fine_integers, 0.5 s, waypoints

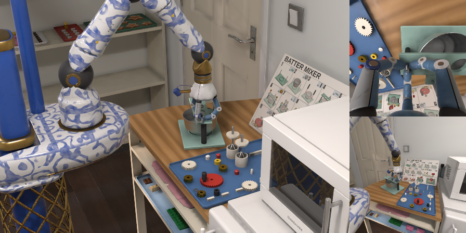R 463 -107 906, 0 -1 -100, 75 66 -1, 10, tips 0 -14 132, 11 6 132, -11 6 132. Base. Camera -266 -1564 1753, 35 82 -45, 91 -41 -4
46347,-10716,90622,12987,28571,-175,993,0,-1369,13231,1089,603,13227,-1139,574,13232,0,0,0

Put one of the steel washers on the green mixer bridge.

46358,-10715,90604,12985,28568,-175,1250,0,-1570,13229,1186,705,13236,-1247,669,13260,7,16,0
